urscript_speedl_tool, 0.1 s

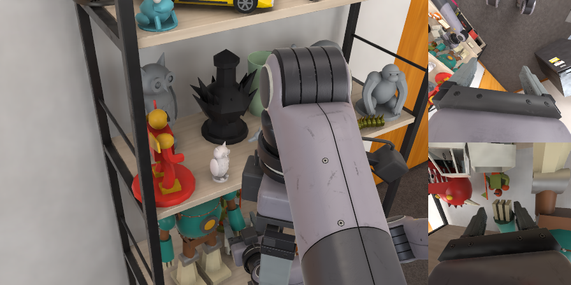R 66 811 753, -23 16 96, -96 14 -25, 60. L 75 382 315, 0 100 0, -28 0 -96, 94. Camera 968, 0 60 80, 100 0 0

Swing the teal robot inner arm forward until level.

speedl(in_tool([-0.025, -0.043, -0.103, 0.00, 0.00, 0.00]), a=5) # right
rq_move(92) # right
speedl(in_tool([0.000, 0.000, 0.000, 0.00, 0.00, 0.00]), a=5) # left
rq_move(0) # left
